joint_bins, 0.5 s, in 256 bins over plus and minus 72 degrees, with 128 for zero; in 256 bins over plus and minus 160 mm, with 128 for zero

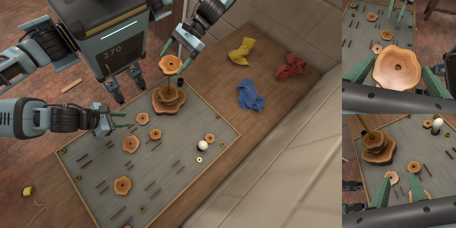R joints 137 69 -118 123 -56 45 -37, 422 -194 205, 18 69 -71, 97 -24 1, 36. L joints 141 46 -105 113 -38 52 -39, 396 60 324, -4 -71 -70, -100 7 -1, 94. Torso joints 476. Base. Camera 706 -228 794, -29 29 -91, 64 76 4

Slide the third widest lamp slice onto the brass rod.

128 128 128 128 128 128 128 83 128 130 127 132 126 126 129 196 128 128 128 128
